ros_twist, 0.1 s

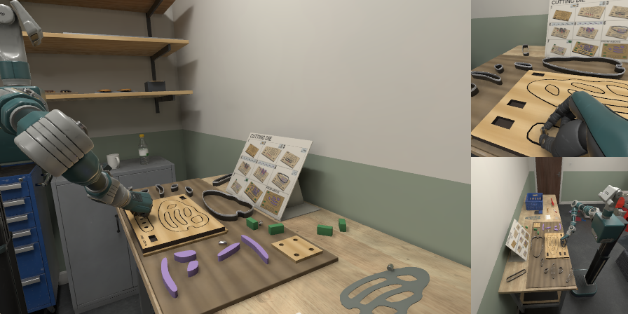R 344 -97 47, 2 63 -77, 100 -1 2, 1, tips 16 36 124, 16 59 126, 6 44 67, -10 42 59, -21 40 54. Base. Camera 194 -1117 416, 46 86 -19, 87 -48 -5

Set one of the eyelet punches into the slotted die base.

twist: {linear: {x: 0.000, y: 0.000, z: 0.000}, angular: {x: 0.00, y: 0.00, z: 0.00}}
gripper: {position: 0.003}
thumb: {thumb_x: 0.001, thumb_y: -0.011, thumb_z: 0.001}
index: {index_x: -0.001, index_y: 0.009, index_z: 0.001}
middle: {middle_x: 0.000, middle_y: 0.000, middle_z: 0.000}
ring: {ring_x: 0.000, ring_y: 0.000, ring_z: 0.000}
little: {little_x: 0.000, little_y: 0.000, little_z: 0.000}
cmd_vel: {linear: {x: 0.000, y: 0.000}, angular: {z: 0.00}}
